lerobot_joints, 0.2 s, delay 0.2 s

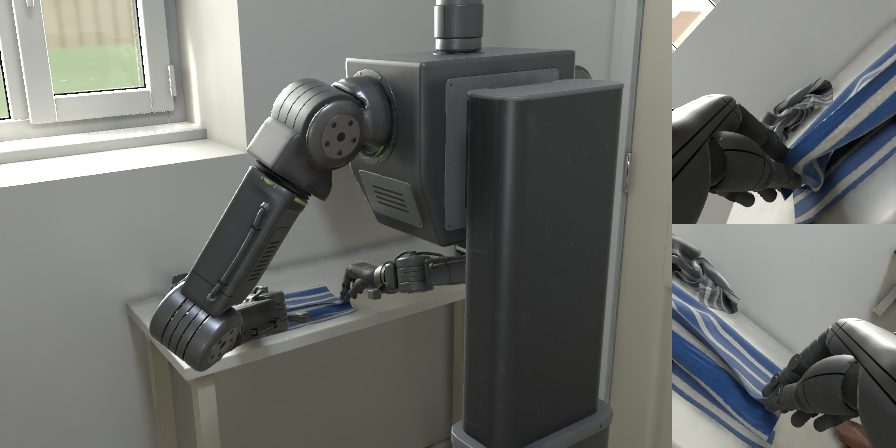R joints 4 26 -44 95 -47 -32 83, 502 -98 831, 53 16 -83, 83 8 55, 0, tips 13 39 105, 19 43 106, 3 42 106, -11 38 102, -23 39 91. L joints 11 35 -55 96 -48 -39 89, 506 137 832, 55 -6 -83, -82 13 -55, 0, tips 11 -38 105, 19 -43 106, 2 -40 106, -10 -38 102, -24 -40 92. Torso joints 823. Base. Camera -701 672 1420, 81 -51 -29, -54 -84 -3
{"right_j1.pos": 4.2, "right_j2.pos": 26.1, "right_j3.pos": -43.9, "right_j4.pos": 95.1, "right_j5.pos": -46.9, "right_j6.pos": -31.8, "right_j7.pos": 82.6, "right_grip.pos": 0, "right_thumb_x.pos": 12.9, "right_thumb_y.pos": 39.0, "right_thumb_z.pos": 104.8, "right_index_x.pos": 19.2, "right_index_y.pos": 43.4, "right_index_z.pos": 105.9, "right_middle_x.pos": 3.4, "right_middle_y.pos": 41.8, "right_middle_z.pos": 105.5, "right_ring_x.pos": -10.6, "right_ring_y.pos": 37.8, "right_ring_z.pos": 102.4, "right_little_x.pos": -23.4, "right_little_y.pos": 39.4, "right_little_z.pos": 91.3, "left_j1.pos": 11.3, "left_j2.pos": 35.5, "left_j3.pos": -54.9, "left_j4.pos": 96.1, "left_j5.pos": -47.7, "left_j6.pos": -39.1, "left_j7.pos": 89.3, "left_grip.pos": 0, "left_thumb_x.pos": 11.3, "left_thumb_y.pos": -38.1, "left_thumb_z.pos": 104.9, "left_index_x.pos": 19.1, "left_index_y.pos": -43.4, "left_index_z.pos": 105.9, "left_middle_x.pos": 1.7, "left_middle_y.pos": -39.7, "left_middle_z.pos": 106.3, "left_ring_x.pos": -10.1, "left_ring_y.pos": -38.3, "left_ring_z.pos": 101.7, "left_little_x.pos": -23.6, "left_little_y.pos": -40.2, "left_little_z.pos": 92.2, "t1.pos": 823.5, "forward.pos": 0.0, "left.pos": 0.0, "turn_left.pos": 0.0}

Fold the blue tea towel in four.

{"right_j1.pos": 1.2, "right_j2.pos": 22.7, "right_j3.pos": -41.1, "right_j4.pos": 92.3, "right_j5.pos": -58.5, "right_j6.pos": -30.0, "right_j7.pos": 88.3, "right_grip.pos": 0, "right_thumb_x.pos": 15.4, "right_thumb_y.pos": 63.6, "right_thumb_z.pos": 93.9, "right_index_x.pos": 16.3, "right_index_y.pos": 29.5, "right_index_z.pos": 100.0, "right_middle_x.pos": 3.8, "right_middle_y.pos": 36.4, "right_middle_z.pos": 102.4, "right_ring_x.pos": -10.6, "right_ring_y.pos": 37.7, "right_ring_z.pos": 102.4, "right_little_x.pos": -23.4, "right_little_y.pos": 39.3, "right_little_z.pos": 91.3, "left_j1.pos": 8.6, "left_j2.pos": 33.8, "left_j3.pos": -52.9, "left_j4.pos": 93.1, "left_j5.pos": -57.4, "left_j6.pos": -36.5, "left_j7.pos": 97.4, "left_grip.pos": 0, "left_thumb_x.pos": 15.6, "left_thumb_y.pos": -62.2, "left_thumb_z.pos": 94.9, "left_index_x.pos": 16.1, "left_index_y.pos": -28.7, "left_index_z.pos": 99.9, "left_middle_x.pos": 3.9, "left_middle_y.pos": -32.3, "left_middle_z.pos": 102.2, "left_ring_x.pos": -10.1, "left_ring_y.pos": -38.2, "left_ring_z.pos": 101.7, "left_little_x.pos": -23.5, "left_little_y.pos": -40.2, "left_little_z.pos": 92.2, "t1.pos": 823.5, "forward.pos": 0.0, "left.pos": 0.0, "turn_left.pos": 0.0}
